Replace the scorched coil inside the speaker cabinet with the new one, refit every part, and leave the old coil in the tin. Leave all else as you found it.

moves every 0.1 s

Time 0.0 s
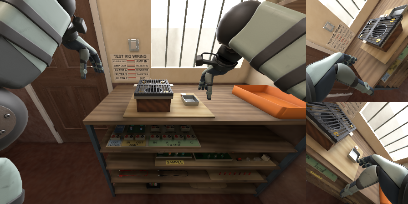C527 R551536344500600499513501599081t513490603i518589604m503590605r489590602e555516260 L447517344500600500487500401080t513510603i518411604m503411605r489410602e450515271 E507527

R500500499 L500499499
R500499499
R500496499e500497501 L500496498e500497501
R500492498e500493501 L500492498e500493501
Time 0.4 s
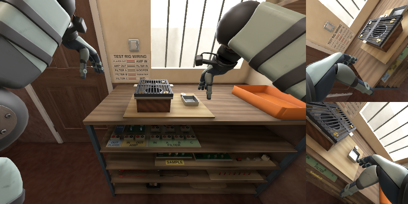C527 R551536344500600499513501599081t513490603i518589604m503590605r489590602e555517260 L447517344500600500487500401080t513510603i518411604m503411605r489410602e450516270 E507527

R501488498e501489501 L501488498e500489501
R501485499e500486502 L501485499e500486502
R500482499e500483502 L500482499e500482502
R500479499e499480502 L500479499e500480502
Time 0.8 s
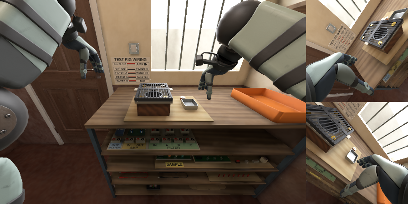C527 R551536344500600499513501599081t513490603i518589604m503590605r489590602e555518260 L447517344500600500487500401080t513510603i518411604m503411605r489410602e450516271 E507527

R500475499e497480502 L500475499e501480502
R500473498e493481504 L500472499e502481504
R500474499e494481504 L500474499e501481503
R500478499e498480502 L500478499e500480502
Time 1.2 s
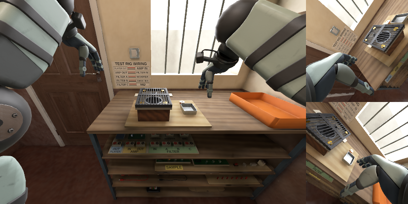C527 R551535344500600499513501599081t513490603i518589604m503590605r489590602e553518260 L447515344500600500487500401080t513510603i518411604m503410605r489410602e451517271 E507527

R501480499e501480501 L501480499e500480501
R501479498e501480501 L501479498e500480502
R500478498e499480502 L500479498e500480502
R500478499e499480502 L500478499e500480502
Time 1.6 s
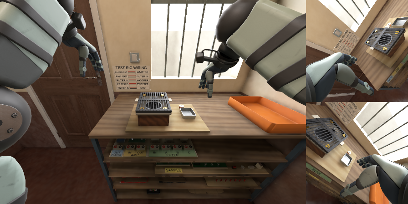C527 R551535343500600499513501599081t513490603i518589604m503590605r489590602e553518260 L447516344500600500487500401080t513510603i518411604m503411605r489410602e451517271 E507527

R500480499e500480502 L500479499e500480502
R500479499e500480502 L500478499e500480502
R500479499e500480502 L501479498e500480501
R500478499e499480502 L500478498e500480502
